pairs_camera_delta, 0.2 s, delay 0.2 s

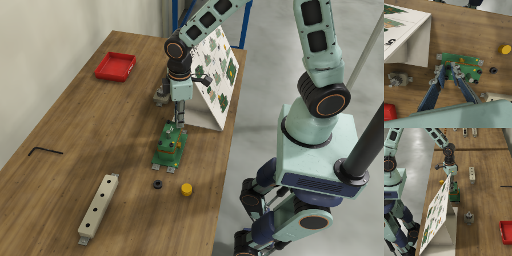R -42 -28 1022, -4 69 73, 20 72 -67, 19. Base. Camera 822, 3 -69 -72

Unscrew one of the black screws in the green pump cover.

position x=+0 y=+0 z=+0 rotation rx=+0.0 ry=-0.3 rz=-0.3 grip=-19 | base forward=+0 left=+0 turn_left=+0.0
